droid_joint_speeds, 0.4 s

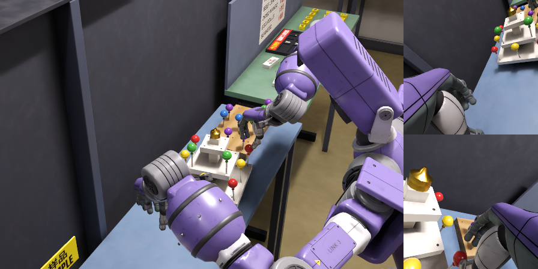R joints 153 29 -105 133 75 -105 132, 452 -101 150, 13 -8 -99, 82 -55 16, 31, tips 15 24 124, 24 70 125, 7 70 125, -10 41 66. L joints 142 81 -83 98 109 -79 -20, 489 360 216, 0 0 -100, -77 64 0, 42, tips 15 -18 124, 24 -75 126, 6 -75 126, -10 -41 66. Torso joints 301. Camera 50 1063 980, 36 -75 -55, -90 -44 2

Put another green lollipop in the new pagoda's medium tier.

[0.02, 0.74, 0.05, 0.18, -0.35, 0.44, -1.12, 0.69, 0.000, 0.000, 0.000, -0.002, -0.005, 0.000, 0.000, -0.003, 0.000, 0.000, 0.000, 0.000, 0.00, 0.00, 0.00, -0.01, 0.00, 0.00, -0.01, 0.56, 0.000, 0.000, 0.000, 0.000, 0.000, 0.000, 0.000, 0.000, 0.000, 0.000, 0.000, 0.000, 0.000]
